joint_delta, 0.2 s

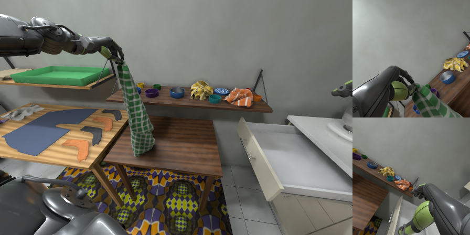R joints 104 55 -52 119 80 -83 49, 440 -160 1333, 36 22 -91, 87 28 41, 90, tips 15 -6 124, 21 99 125, 4 99 125, -13 100 122, -28 98 106. L joints 20 139 -28 96 -10 15 142, 457 545 1359, 60 11 -79, -79 -7 -61, 0, tips 21 -55 120, 20 -69 125, 4 -43 122, -13 -54 121, -28 -56 109. Torso joints 468. Base. Head 30 35. Camera 98 45 1454, 71 41 -57, 50 -87 0

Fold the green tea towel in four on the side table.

R500500500500500500500501t501499500m500500500r500499500l500501500 Lt498482489i500516496m501502498r500500500 B500500500
